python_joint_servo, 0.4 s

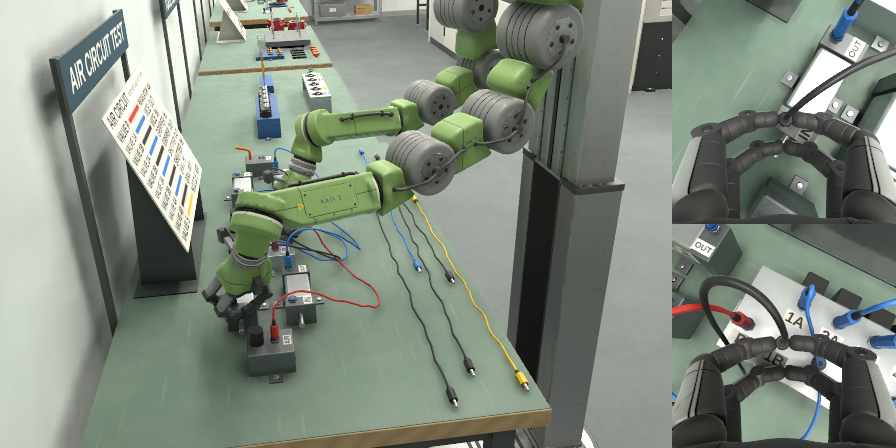R joints -20 -22 80 37 27 -79 103, 567 0 49, 42 22 -88, 48 -88 0, 10, tips 18 -14 130, 18 12 130, -18 7 130, -18 -7 130. L joints 19 30 33 29 59 -104 41, 666 282 51, 23 -39 -89, -88 -47 -2, 10, tips 19 14 130, 18 -12 130, -18 -7 132, -18 7 132. Torso joints 758. Base. Camera 613 1318 709, -12 -89 -44, -99 15 -4
right.servo_j([-0.353, -0.390, 1.402, 0.648, 0.465, -1.384, 1.806])
right.gripper.move(0.010)
right.move_thumb(0.018, -0.014, 0.130)
right.move_index(0.018, 0.012, 0.130)
right.move_middle(-0.018, 0.007, 0.130)
right.move_ring(-0.018, -0.007, 0.130)
left.servo_j([0.332, 0.525, 0.569, 0.508, 1.034, -1.819, 0.720])
left.gripper.move(0.010)
left.move_thumb(0.019, 0.014, 0.130)
left.move_index(0.018, -0.012, 0.130)
left.move_middle(-0.018, -0.007, 0.132)
left.move_ring(-0.018, 0.007, 0.132)
torso.move(0.758)
base.move(0.000, 0.000, 0.000)

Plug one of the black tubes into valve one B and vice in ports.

right.servo_j([-0.354, -0.417, 1.436, 0.663, 0.473, -1.412, 1.821])
right.gripper.move(0.021)
right.move_thumb(0.018, -0.019, 0.130)
right.move_index(0.018, 0.017, 0.130)
right.move_middle(-0.018, 0.016, 0.130)
right.move_ring(-0.018, -0.016, 0.130)
left.servo_j([0.339, 0.502, 0.609, 0.517, 1.052, -1.854, 0.742])
left.gripper.move(0.023)
left.move_thumb(0.019, 0.019, 0.130)
left.move_index(0.018, -0.018, 0.130)
left.move_middle(-0.018, -0.017, 0.131)
left.move_ring(-0.018, 0.016, 0.130)
